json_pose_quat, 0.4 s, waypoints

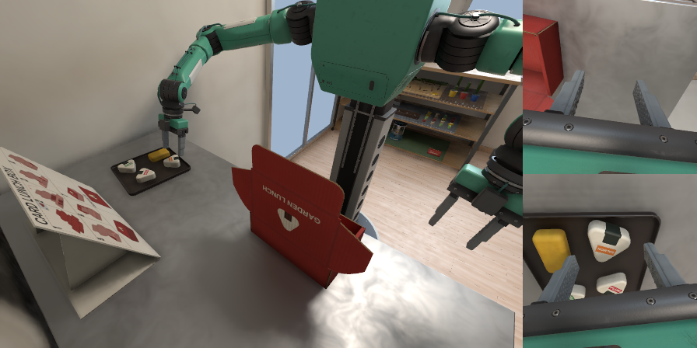R 586 -429 71, 25 3 -97, -11 99 1, 79. L 456 411 185, 20 -14 -97, 4 99 -13, 60. Base. Camera 940 350 570, -58 -54 -62, -68 73 0
{"right": {"position": [0.586, -0.429, 0.071], "rotation": [0.127, -0.053, 0.991, 0.010], "gripper": 0.079}, "left": {"position": [0.456, 0.411, 0.185], "rotation": [0.101, 0.012, 0.992, -0.068], "gripper": 0.060}, "base": [0.000, 0.000, 0.000]}

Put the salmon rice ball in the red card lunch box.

{"right": {"position": [0.600, -0.427, 0.020], "rotation": [0.130, -0.053, 0.990, 0.011], "gripper": 0.076}, "left": {"position": [0.454, 0.411, 0.185]}}
